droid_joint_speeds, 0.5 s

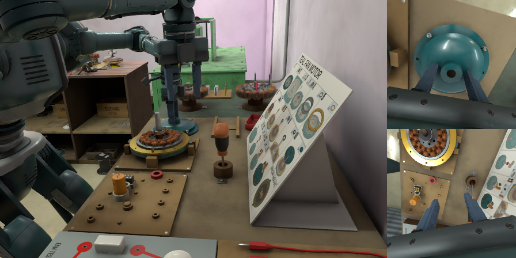R joints 111 21 -99 84 -70 90 -55, 488 -67 206, 0 1 -100, 89 45 0, 50. L joints 83 62 -93 119 83 -83 58, 388 250 36, 0 -1 -100, 0 100 -1, 54. Torso joints 334. Base. Camera 616 -747 386, -15 92 -36, 99 14 -5

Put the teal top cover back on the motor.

[-0.16, 0.27, 0.11, -0.22, 0.14, -0.16, -0.05, 0.54, 0.00, 0.00, 0.00, 0.00, 0.00, 0.00, 0.00, 0.51, 0.000, 0.000, 0.000, 0.000]
